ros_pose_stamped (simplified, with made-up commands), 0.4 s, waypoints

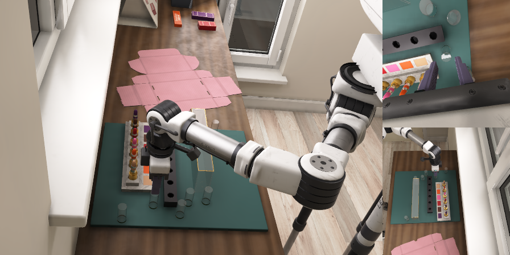R 738 93 902, 1 0 -100, -1 100 0, 36. Base. Camera 803 848 1723, -14 -76 -63, -99 7 13
pose: {position: {x: 0.7375, y: 0.0929, z: 0.9023}, orientation: {x: -0.007, y: 1.000, z: 0.001, w: 0.006}}
gripper: {position: 0.0359}
base: {forward: 0.0000, left: 0.0000, turn_left: 0.000}

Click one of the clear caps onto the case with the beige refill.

pose: {position: {x: 0.7359, y: 0.0933, z: 0.8579}, orientation: {x: -0.007, y: 1.000, z: 0.003, w: 0.006}}
